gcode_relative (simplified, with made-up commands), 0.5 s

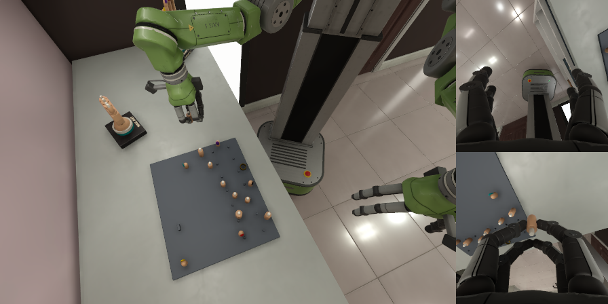R 392 -415 147, -4 14 -99, -97 -23 0, 11, tips 18 -13 146, 18 14 146, -18 7 144, -18 -5 143. L 562 106 166, 0 0 -100, 0 -100 0, 126, tips 18 74 147, 18 -74 147, -18 -74 147, -18 74 147. Base. Camera 752 -218 638, -47 -13 -87, -24 97 -1

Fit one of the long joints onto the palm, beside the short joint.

T1 G91 G1 X15.4 Y-105.1 Z42.7 A-0.1 B-0.3 C-20.2 S0.0
T2 G91 G1 X0.2 Y-0.3 Z-0.1
